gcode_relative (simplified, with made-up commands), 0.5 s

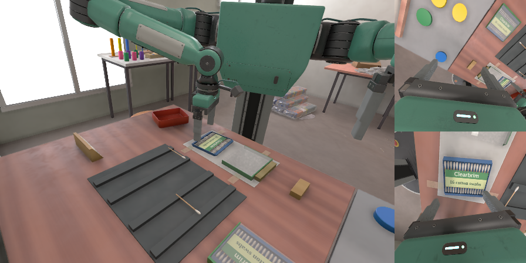R 381 -109 35, 0 0 -100, 100 -3 0, 110. L 598 258 212, 0 0 -100, 0 -100 0, 110. Camera 946 56 351, -83 -28 -49, -35 94 6

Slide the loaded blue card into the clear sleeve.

T1 G91 G1 X6.9 Y-17.2 Z-11.0 A-0.1 B0.0 C-13.2 S109.7
